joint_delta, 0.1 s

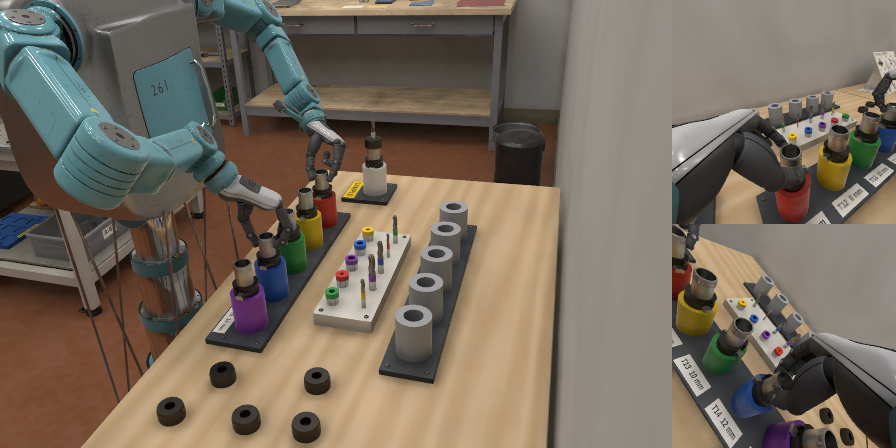R joints 70 37 -114 132 13 -78 97, 322 -95 132, 0 0 -100, 96 27 0, 22, tips 15 28 124, 23 65 125, 6 66 125. L joints 8 74 -55 118 1 -3 97, 324 211 128, -1 -64 -76, -98 15 -12, 18, tips 20 -24 124, 18 -69 126, 6 -45 63. Torso joints 476. Base. Camera 805 -1007 702, -31 83 -47, 95 32 -6

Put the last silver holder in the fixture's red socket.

R501501500502501499500485t503528489i498485495m500485493 L644545374563563426446506t498505500i499496500m500501503 B500500500
